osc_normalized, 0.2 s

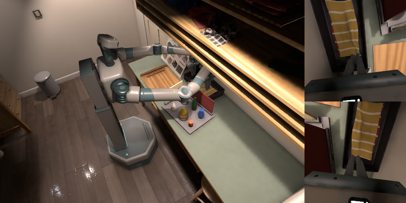R 794 -174 104, 7 1 -100, 98 16 7, 10. L 759 38 107, 7 1 -100, -99 -16 -7, 10. Base. Camera 97 -1183 1318, 12 65 -75, 95 -31 -11

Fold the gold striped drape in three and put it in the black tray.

[0.001, 0.001, 0.008, 0.002, -0.006, 0.000, 0.85, 0.001, 0.001, 0.008, 0.003, -0.013, 0.000, 0.84, 0.000, 0.000, 0.000]
